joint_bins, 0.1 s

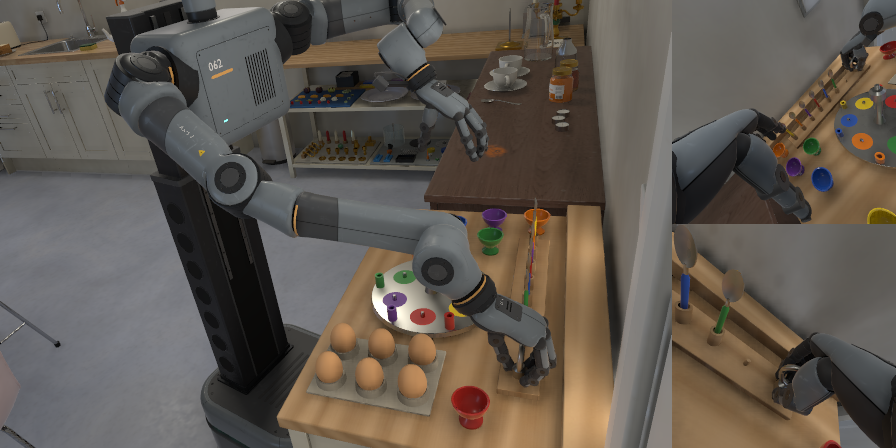R joints 55 19 -36 38 42 -44 5, 781 -188 30, 1 -1 -100, 97 25 1, 13, tips 17 32 123, 25 60 124, 6 63 125, -13 57 121. L joints 63 74 -58 119 -122 72 -116, 521 138 211, 0 0 -100, -100 0 0, 96, tips 17 13 122, 29 -106 123, 6 -107 125, -18 -107 121. Torso joints 681. Base. Camera 971 -782 655, -56 66 -50, 81 57 -14

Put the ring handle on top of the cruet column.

128 129 128 130 127 127 129 1 128 128 128 128 128 128 128 128 128 128 128 128 128 128 128 128 128 128 128 255 128 128 128 128 128 128 128 128 128 128 128 128 128 128 128 128
